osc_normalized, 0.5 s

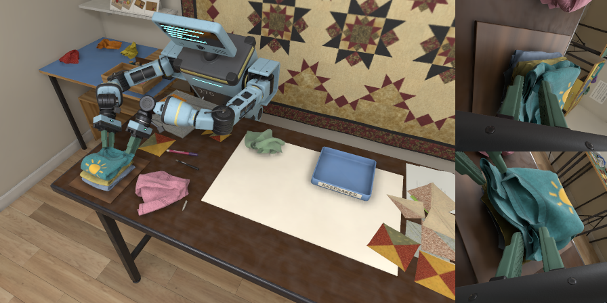R 690 -172 78, 68 53 -50, 67 -17 73, 22. L 667 -67 74, 75 -1 -67, 66 10 74, 22. Base. Camera 1250 739 900, -64 -37 -68, -50 87 -1

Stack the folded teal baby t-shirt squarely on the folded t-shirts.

[-0.247, -0.013, 0.132, -0.030, 0.195, 0.059, 0.59, -0.241, -0.004, 0.139, 0.000, 0.212, -0.008, 0.55, 0.000, 0.000, 0.000]
